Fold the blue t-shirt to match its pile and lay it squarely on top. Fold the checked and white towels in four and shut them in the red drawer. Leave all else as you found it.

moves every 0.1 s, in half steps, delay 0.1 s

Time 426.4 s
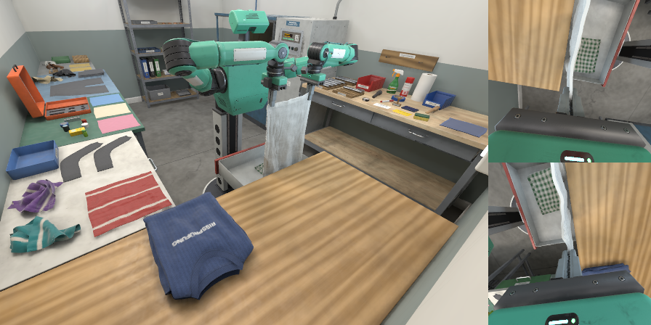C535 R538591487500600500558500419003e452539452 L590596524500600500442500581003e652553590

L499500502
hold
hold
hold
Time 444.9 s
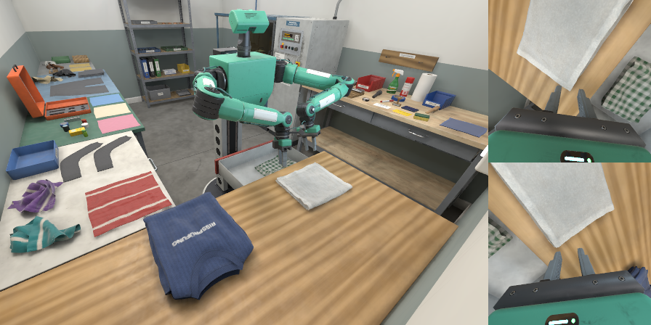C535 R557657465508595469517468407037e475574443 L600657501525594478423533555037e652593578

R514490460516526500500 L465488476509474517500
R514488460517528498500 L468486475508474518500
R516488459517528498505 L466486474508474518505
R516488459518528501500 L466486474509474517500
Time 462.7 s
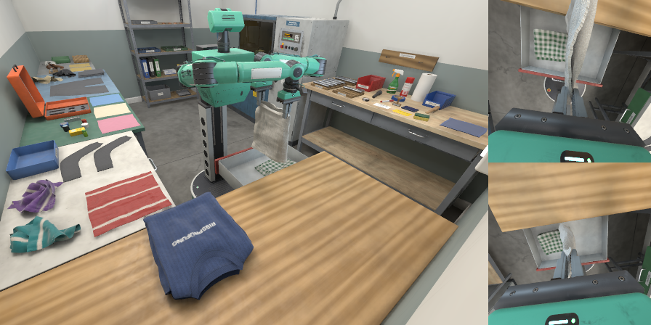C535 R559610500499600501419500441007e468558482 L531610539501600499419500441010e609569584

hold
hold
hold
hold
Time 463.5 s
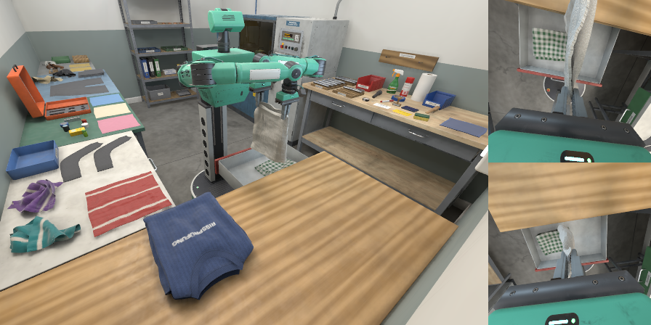C535 R557612499499600501419500441007e466558481 L529612538501600499419500441010e608569582

R457524487 L456524488
R457524487 L456524488
R459524488 L459524488
R459522488 L459524488
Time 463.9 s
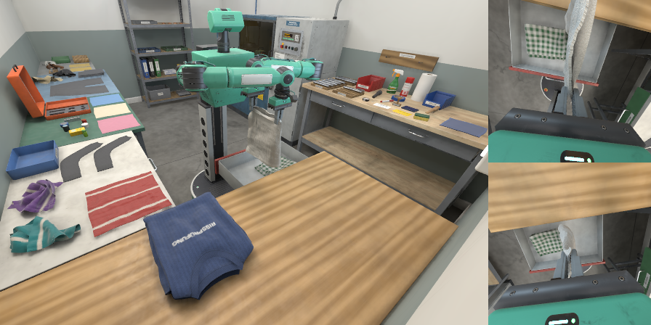C535 R548617496499600501419500441007e459561477 L520617535501600499419500441010e603572576

R459524488 L458524489
R459524488 L458524489
R459524488500500500500 L461524489498500499500
R459522488 L461524489
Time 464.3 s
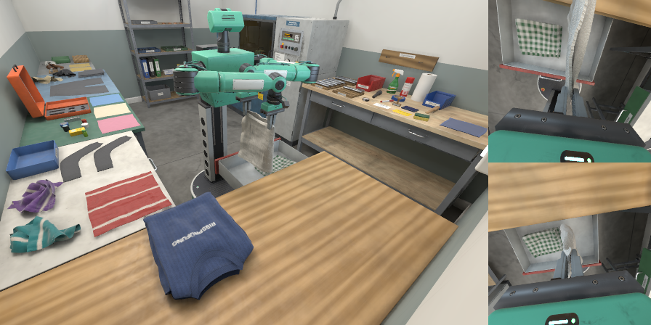C535 R540622493499600501419500441007e450563474 L512622532501600499419500441010e596574569

R459522488 L460524490
R458524489 L458524489
R459524488 L459524488
R461524489 L461524489
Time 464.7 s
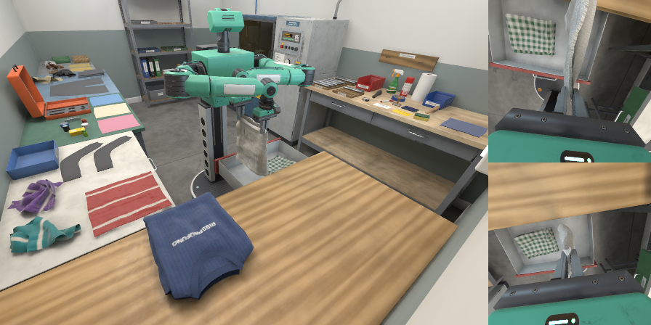C535 R531628490499600501419500441007e442566472 L503628529501600499419500441010e589577563

R464526488 L463526489
R465528489 L465528489
R468530488 L468532488
R469534486 L471534487
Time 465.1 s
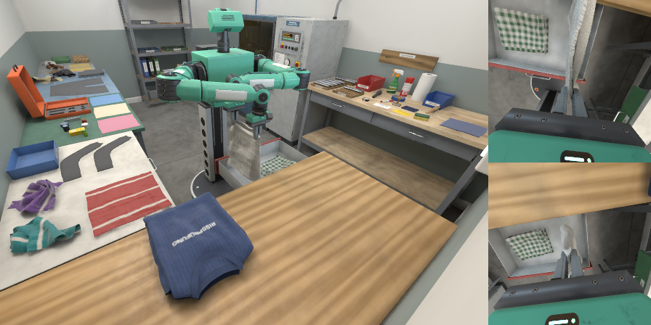C535 R524634486499600501419500441007e434570471 L496634526501600499419500441010e582580558

R472534485e474514498 L471534487
R472534485e476512499 L471534487
R472534488 L473536486
R474536489 L474536489
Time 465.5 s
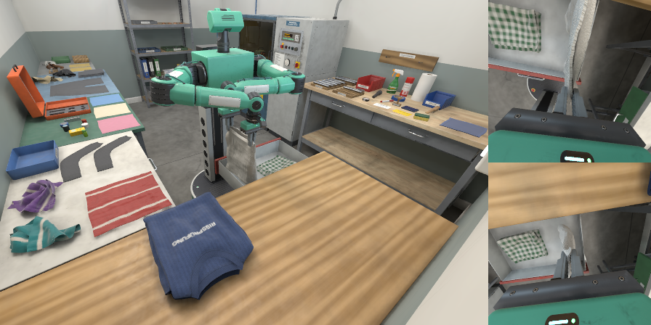C535 R518641483499600502419500441007e428573471 L489641522501600499419500441010e576584555

R488538496 L488538498e491514495
R505540507e507520499 L504538509e504516505
R522534518 L522532518
R533524524 L533524524
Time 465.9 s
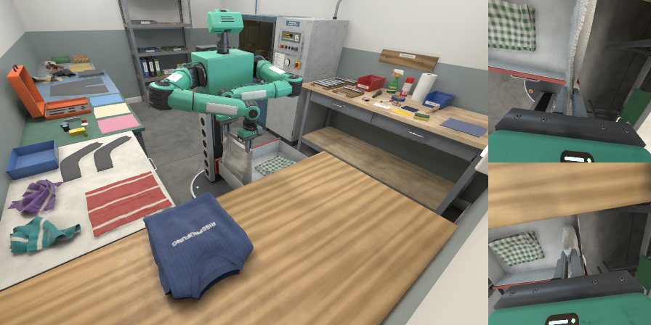C535 R516650482499600502419500441007e426577470 L488649522501600499419500441010e573588553

R536520530 L536522530500502500500
R536514530 L539518529
R536516530 L537516528
R537518528 L537518528
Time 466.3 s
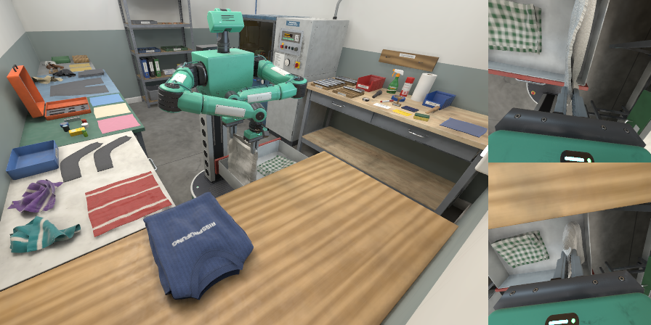C535 R524654488499600502419500441007e434579470 L495654527501600499418500442010e580591557

R537520528 L536520530
R535520528 L535522528
R528518524 L528518524
R520512517 L520512517
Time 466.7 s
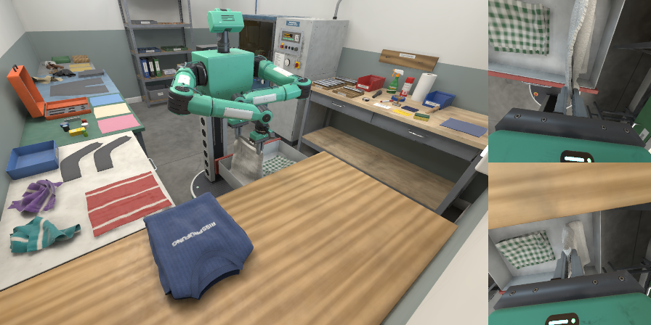C535 R531659493499600502419500441007e443582471 L503659532501600499419500442010e588593562

R511506510 L511506510
hold
hold
hold
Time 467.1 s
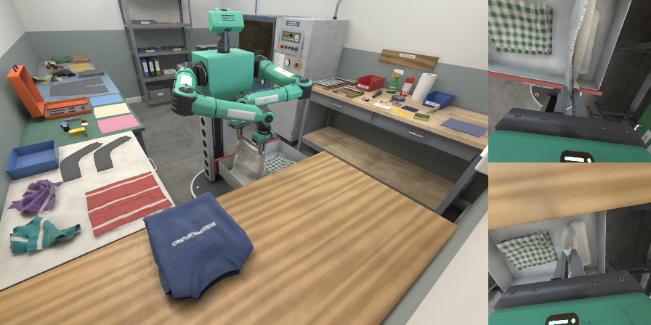C535 R533660494499600501419500441007e446583472 L505660534501600499419500442010e590594564

hold
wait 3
R503506506 L505506507e504500505
R511514510498500499500 L511516510500498500500e511500508
R520526517 L519528515e518514516
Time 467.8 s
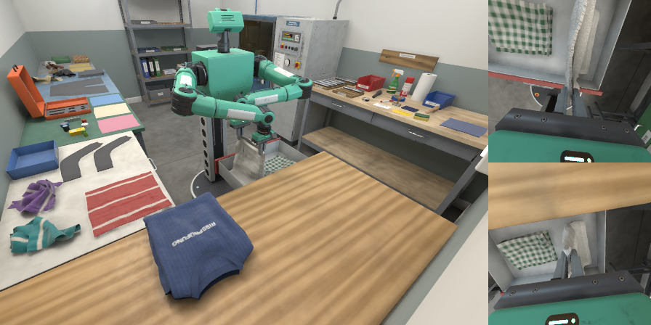C535 R533661494499600502419500441007e446584472 L505661534501600499419500442010e590594565

R526534520498498499500 L524534519e523520521
R529536522 L527538521498498499500
R526536523498498499500 L525540522
R524538519 L522542518500498500500
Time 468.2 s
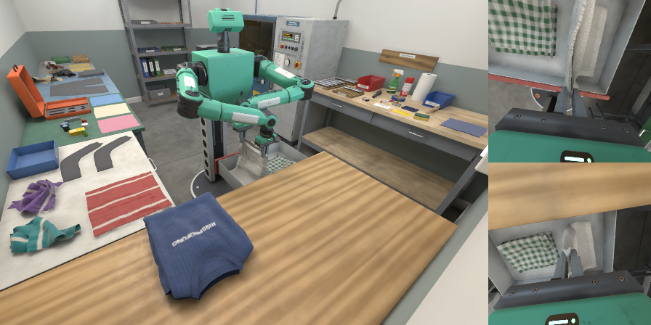C535 R538667498499600501419500441007e452587473 L509668537501600499419500441010e594597568

R520540517499498497500 L517544516500498500500
R517544516e528522510 L515546515500498500500
R515544515498498499500e524524510 L511546513500498500500
R512544511498498499500e518528509 L507544508501498498500
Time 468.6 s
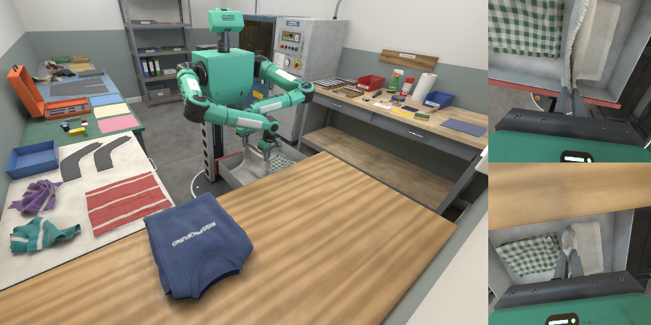C535 R543676501500600500420501440007e458592475 L513677540501600499420500440010e597602572

R505544507502498496500e508530506 L499542502502498496500
R491540495505498494500 L485538490504498493500
R478536486507496490500 L475534483507498490500
R470532480508496489500 L468530479508498489500
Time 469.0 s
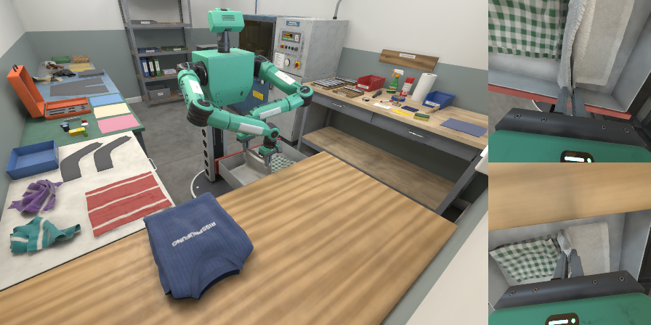C535 R544686502502600502421503439007e459598476 L514686540504600500421503439010e594608571

R469532482508498489500 L467530481508498489500
R472530481507498490500 L470528480507498490500
R472530481507498490500 L470528480507498490500e446514469
R472530481508498489500 L470528480507498490500e443512470
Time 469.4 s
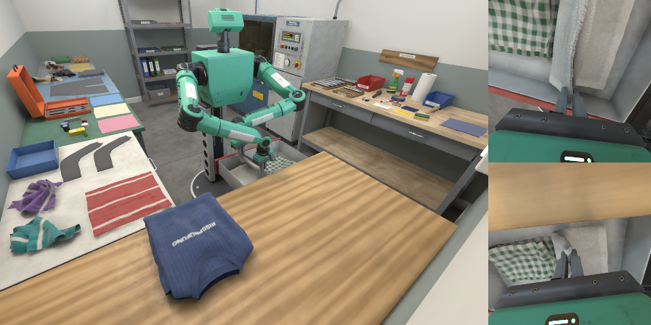C535 R538693498510599508422512438007e449603474 L507693535511599507423513438010e583612564

R470530480508498489500 L469528477507498490500
R470528480508500489500 L471528478507498490500
R472528481508500489500 L472526481507498490500
R476522485506498492500 L476520485505500491500
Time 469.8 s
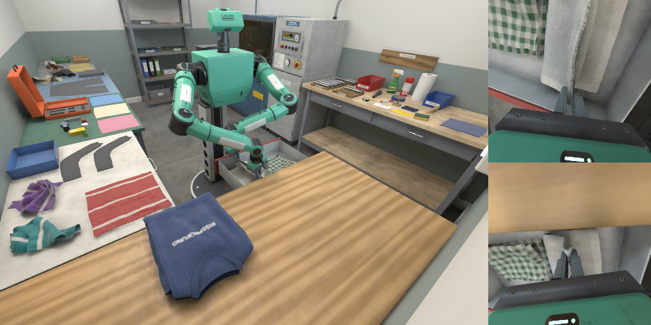C535 R532699493517598514424522438007e439607474 L501699530518597513425522438010e571615558

R482516491505498494500 L481514488503500495500
R493506496
hold
L501498503
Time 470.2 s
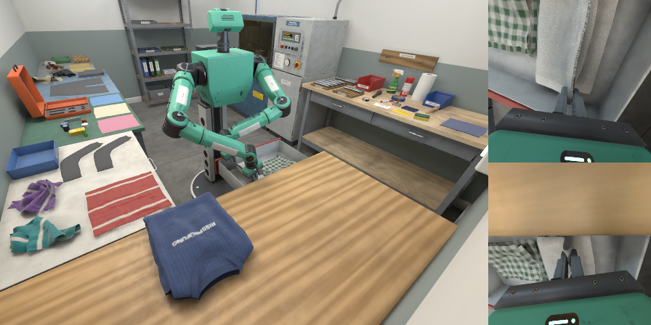C535 R528703490522596518426528439007e433610474 L497703527522596516426527438010e563618556

hold
hold
hold
L502498501
